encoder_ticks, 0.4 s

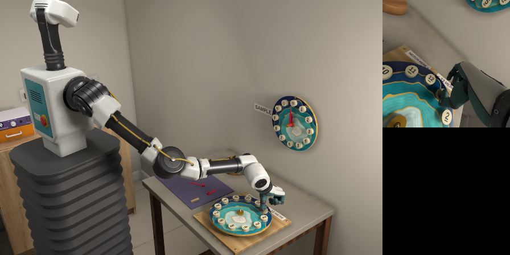R joints 22 45 51 58 -49 -29, 459 -614 846, 0 1 -100, 100 -9 0, 16, tips 17 25 106, 17 68 108, 6 44 74, -10 40 66, -22 39 59. Torso joints 439. Base. Camera -584 -1231 1729, 65 64 -41, 69 -72 -4
2293,2557,2631,2711,1491,1723,16,17,25,106,17,68,108,6,44,74,-10,40,66,-22,39,59,439,0,0,2048

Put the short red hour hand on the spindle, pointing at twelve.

2151,2563,2852,2548,1499,2066,12,18,27,106,17,66,108,6,43,74,-10,40,67,-22,39,59,439,0,0,2048
